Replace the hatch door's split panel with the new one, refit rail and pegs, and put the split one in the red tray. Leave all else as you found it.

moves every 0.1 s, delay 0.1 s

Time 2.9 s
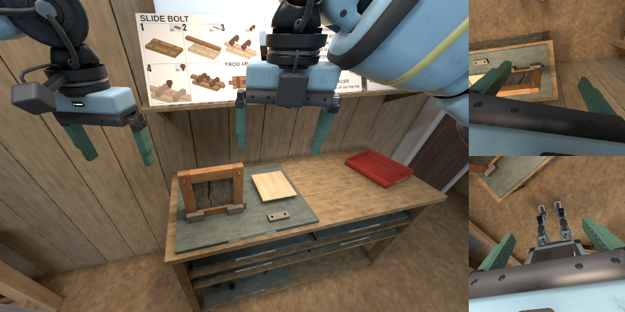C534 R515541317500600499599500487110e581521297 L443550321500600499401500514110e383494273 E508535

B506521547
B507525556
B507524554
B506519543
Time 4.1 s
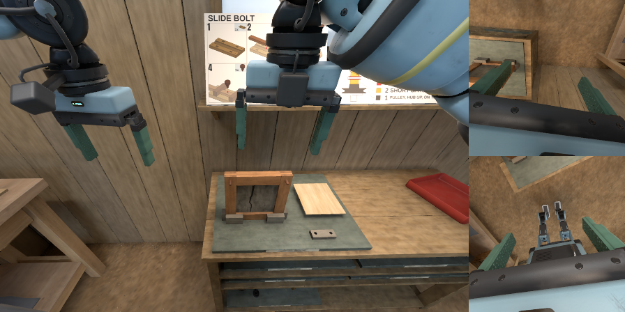C534 R516540317500600499599500486110e582520297 L443550321500600500401500514110e383494273 E508535

hold
R500500500 E491503
E468511
E437523
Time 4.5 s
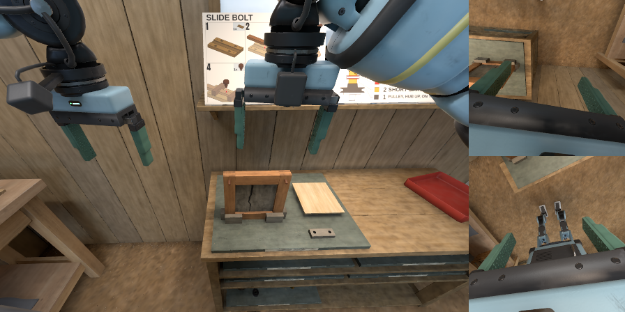C535 R514540317500600499599500488110e580520298 L441550320500600500401500512110e382494271 E507535

L500500500 E412532
E405534
E421528
E451517
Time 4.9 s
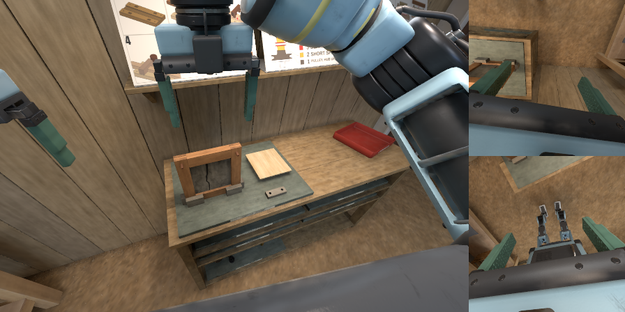C542 R484538319500600499597500523110e553518323 L415548297500600500402500478110e376491231 E487543

hold
hold
hold
hold
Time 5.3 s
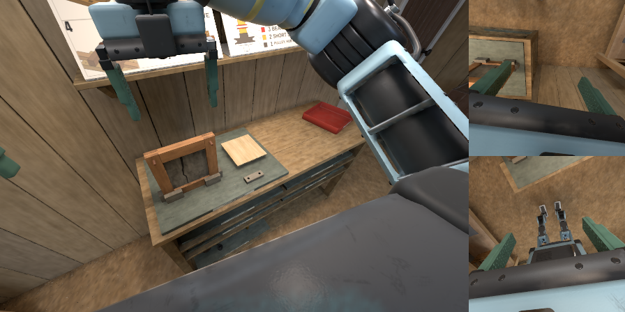C544 R474538317500600499594500534110e542518330 L408547287500600500406500466110e378491217 E480545

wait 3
R499501500
R498502499499502501500
R495504497497504502500
R492506496496505504500
R490509495496507505500e502505502
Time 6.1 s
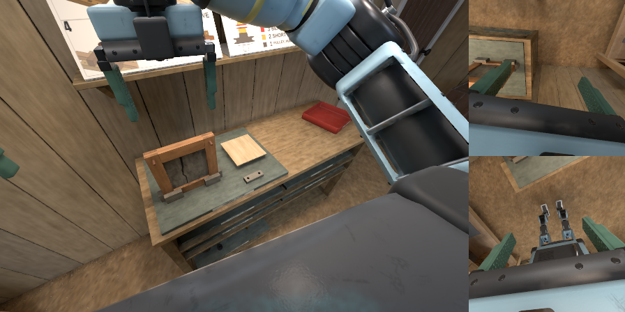C544 R473539317499600498595502532110e542518330 L408547287500600500406500466110e378491217 E480545

R488511494495509505500e503505502
R485511493493510506500e502506503
R483513492491512506500e501509504
R482514490489514507500e502511504
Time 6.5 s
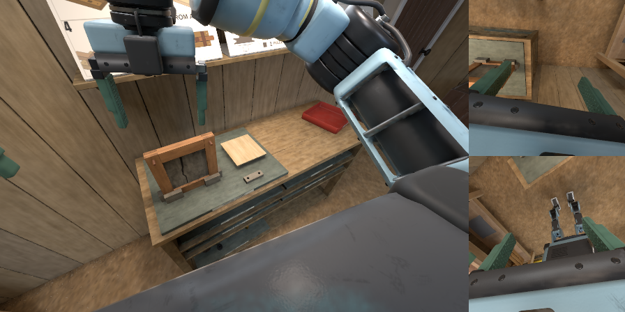C544 R468543314490599490598511519110e542521331 L408547287500600500406500466110e378491217 E480545

R480513488487516507500e503512503
R478514487486517507500e503513504
R477515487484519507500e503515505
R476513486481520507500e504516505
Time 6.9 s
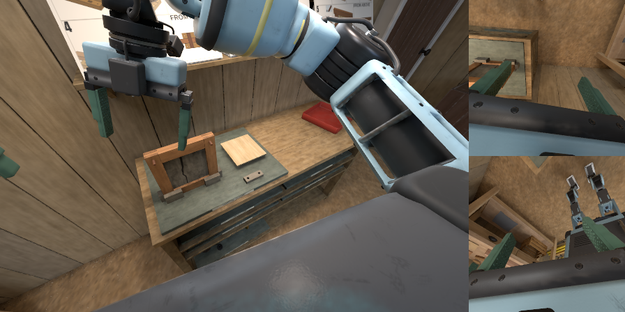C544 R459549309477594477597522493110e543526333 L408547287500600500406500466110e378491217 E480545

R475510485479522506500e504516504
R475510484477523505500e503518504
R474509485475523504500e504519504
R474507486473524504500e505519504
